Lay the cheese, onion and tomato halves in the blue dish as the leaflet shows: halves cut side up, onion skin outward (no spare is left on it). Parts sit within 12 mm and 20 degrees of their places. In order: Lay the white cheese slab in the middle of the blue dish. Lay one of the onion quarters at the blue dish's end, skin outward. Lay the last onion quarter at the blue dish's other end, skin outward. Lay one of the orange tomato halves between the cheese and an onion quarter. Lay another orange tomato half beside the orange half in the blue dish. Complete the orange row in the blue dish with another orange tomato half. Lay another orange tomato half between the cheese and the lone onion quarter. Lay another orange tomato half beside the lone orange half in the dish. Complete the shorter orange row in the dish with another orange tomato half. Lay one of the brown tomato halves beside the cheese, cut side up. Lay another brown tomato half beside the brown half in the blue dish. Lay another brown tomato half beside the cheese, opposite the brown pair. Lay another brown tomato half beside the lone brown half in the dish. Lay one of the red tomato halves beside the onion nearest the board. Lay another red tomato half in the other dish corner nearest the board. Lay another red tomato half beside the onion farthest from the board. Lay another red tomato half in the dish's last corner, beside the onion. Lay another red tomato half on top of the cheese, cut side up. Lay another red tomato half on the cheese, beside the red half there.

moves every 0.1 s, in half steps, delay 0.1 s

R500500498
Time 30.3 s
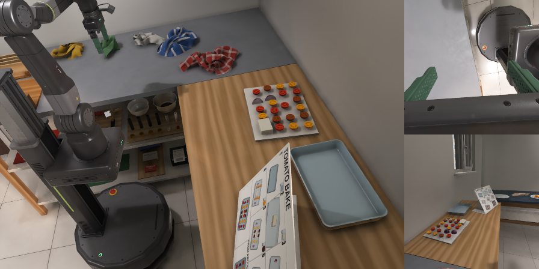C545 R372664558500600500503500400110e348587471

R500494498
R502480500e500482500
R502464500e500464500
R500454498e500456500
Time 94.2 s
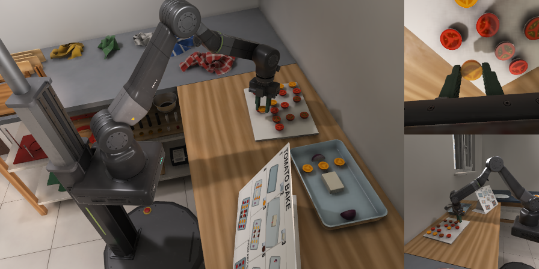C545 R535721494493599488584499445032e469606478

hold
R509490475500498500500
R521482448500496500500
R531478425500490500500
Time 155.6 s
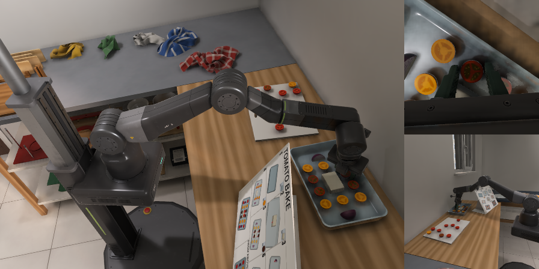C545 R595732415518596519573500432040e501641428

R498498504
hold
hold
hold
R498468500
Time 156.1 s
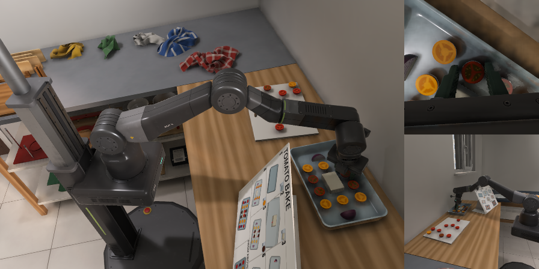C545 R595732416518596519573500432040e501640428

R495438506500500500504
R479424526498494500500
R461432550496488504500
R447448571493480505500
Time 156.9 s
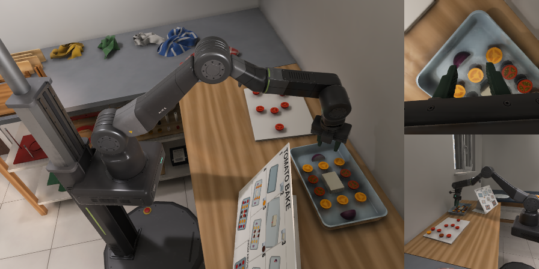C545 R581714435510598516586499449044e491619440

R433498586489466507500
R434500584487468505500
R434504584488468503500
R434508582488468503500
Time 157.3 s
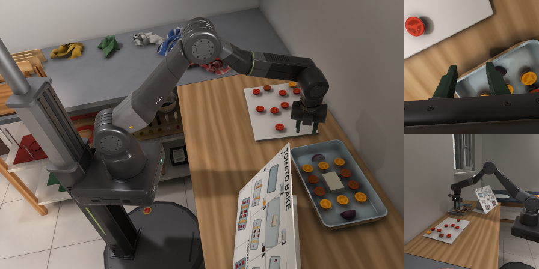C545 R566714454503600508596500472044e483610452

R438512578490470503500
R447520567494480501500
R459528552496490500500
R473536533
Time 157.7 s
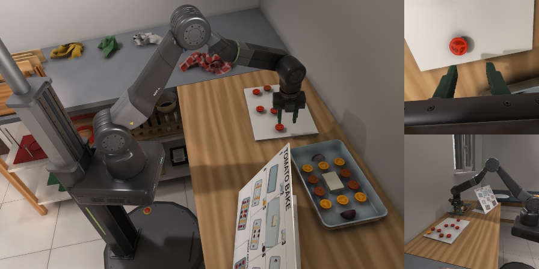C545 R553717471500600501600500493044e477606463

R484536519
R493522505
R496506500
hold
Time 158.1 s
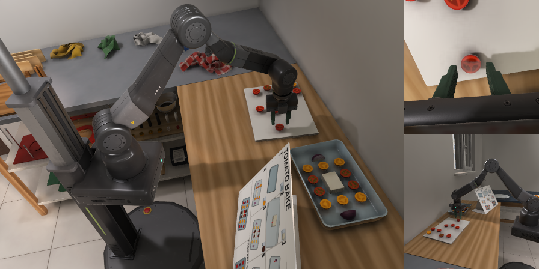C545 R550725476500600500600500495044e477608466

hold
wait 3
R498498496
hold
hold
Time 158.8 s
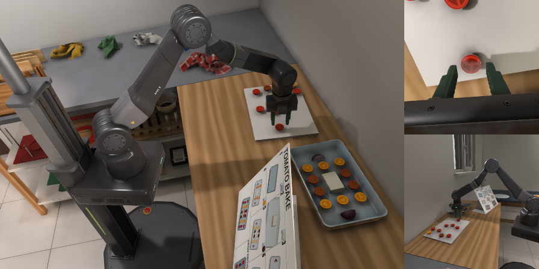C545 R550725476500600500600500494044e477608466

hold
R496512500
R494528499
R496532500
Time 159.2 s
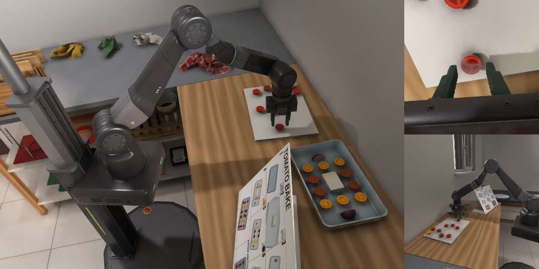C545 R549727476500600500600500494044e478609466

R498524500
R498512498
hold
hold
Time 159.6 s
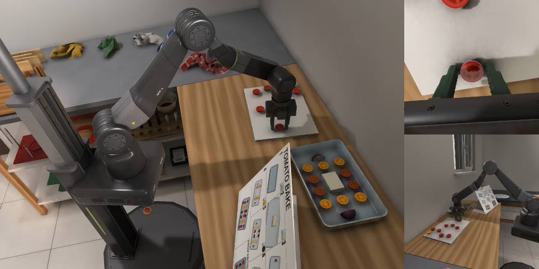C545 R549731476500600500600500494044e480611467

R498498500500500500486
hold
hold
hold
hold
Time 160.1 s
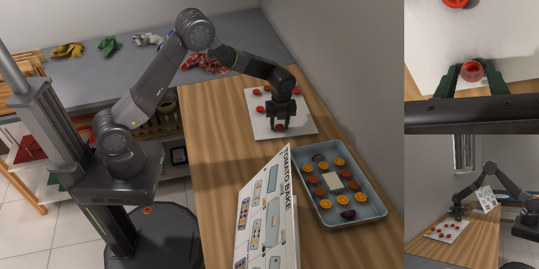C545 R549731476500600500600500494034e480611467

hold
R498494498
R498476498
R498458498
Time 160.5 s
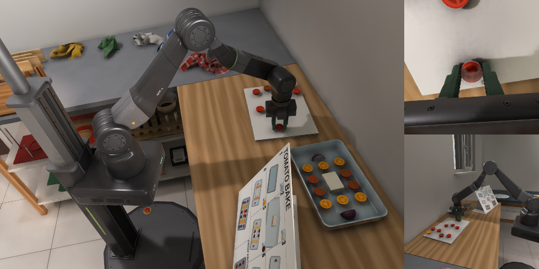C545 R549731476500600500600500494032e480611467

R498452498
R498458498
R498474500
hold
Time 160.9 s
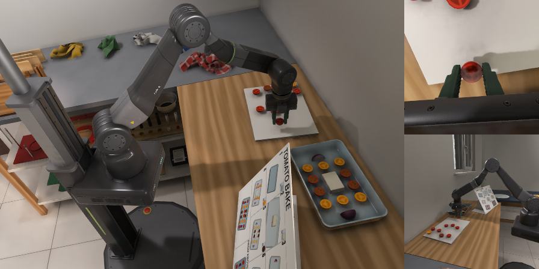C545 R549722476500600500600500494032e476607466

hold
hold
R498498498
R499496494500498500500
R506490477500492500500
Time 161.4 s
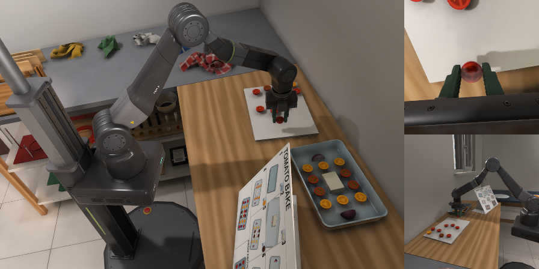C545 R549721476500600500600500495032e476606466

R514482455500484500500
R518478443500476500500
R518478441500468500500
R518482441500466500500
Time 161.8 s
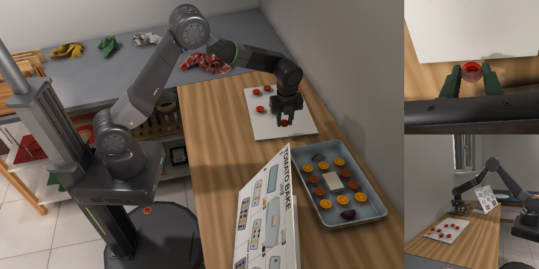C545 R553718467500600500600500509032e477606462

R518486441500466500500
R518490441500466500500
R518492439500466498500
R518496439500466500500
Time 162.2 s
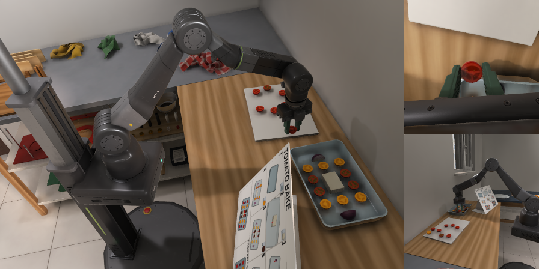C545 R557715454500600500594500535032e479606455

R518500441500466500500
R518508441500466500500
R517516445500466500500
R514536455498474500500
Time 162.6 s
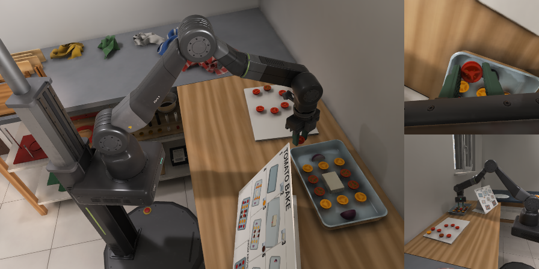C545 R562716441500600500581500558032e482608448

R509554467498484498500
R504556482500492498500
R501550494
R498540500
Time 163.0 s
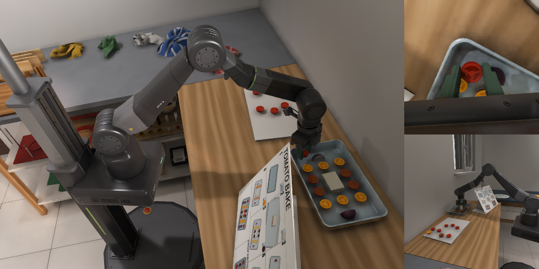C545 R564728435500600500574500567032e488615445

R498528500500500500508
R498514500
R498504500
R498500500
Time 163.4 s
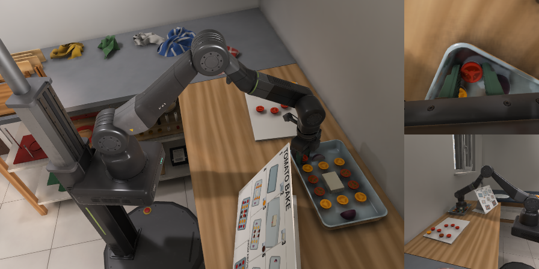C545 R564733435500600500574500567032e490618445

hold
hold
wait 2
R498472500
R496444504500500500504
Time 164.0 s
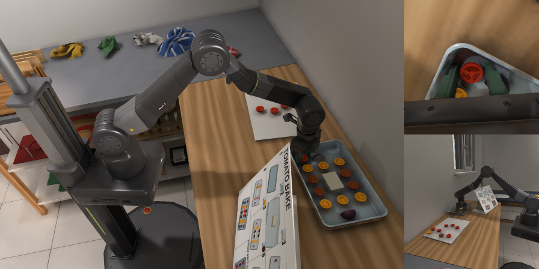C545 R564733435500600500574500567040e490619445

R488428519
R480430540
R472444564498498498500
R464464581496496496500
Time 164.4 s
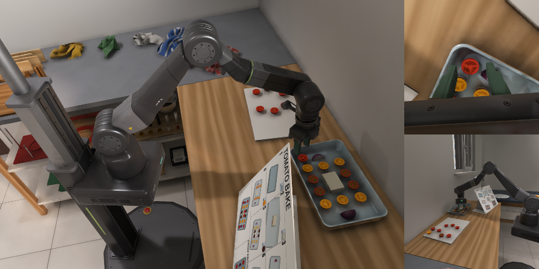C545 R562720440500600500574500567044e484610447

R461478589494496495500
R461488589494496495500
R461494591496496496500
R459496588496496498500
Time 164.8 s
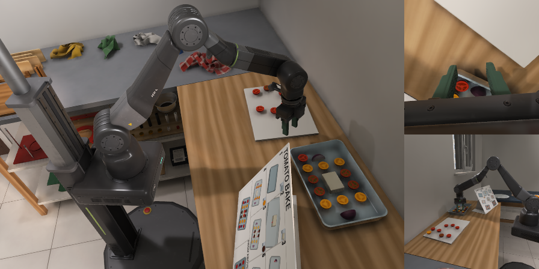C545 R555714456503600497573500569044e475603457

R459496588496496496500
R461500591496496496500
R461502591496496496500
R461506589496496496500
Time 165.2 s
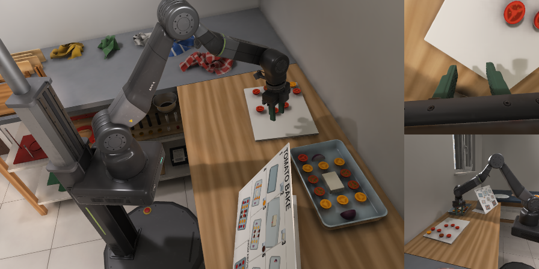C545 R546714478507600493570500571044e469600468

R462510583
R464514577498498498500
R469520565498498498500
R475528552
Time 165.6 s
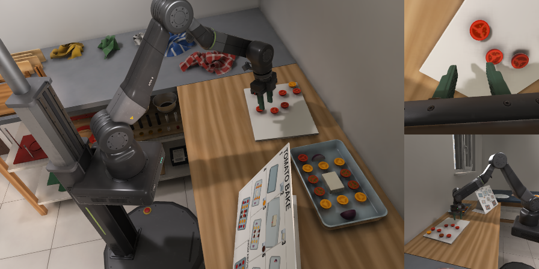C545 R538717497509599491569500573044e464601478

R483534530
R490532515
R495520506
hold
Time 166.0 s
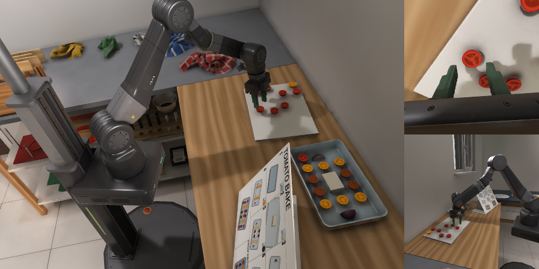C545 R534724505510599490568500573044e464605484

hold
hold
R498512496
R496526496
